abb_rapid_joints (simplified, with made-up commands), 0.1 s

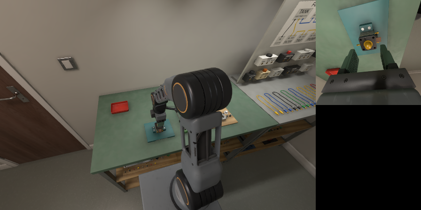R joints -4 17 123 0 40 95, 428 27 118, 0 0 -100, -100 1 0, 56. Torso joints 567. Base. Head -15 47. Camera 17 146 715, 66 -18 -73, -26 -97 0
MoveAbsJ [-4.2,16.8,123.0,0.0,40.4,95.1], v10, fine, tool0;
g_MoveTo 55.6;
Set_torso [567.0];
Set_base [0.0,0.0,0.0];
Set_head [-15.0,47.0];

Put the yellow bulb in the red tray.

MoveAbsJ [-4.3,17.3,122.9,0.1,39.9,94.8], v20, fine, tool0;
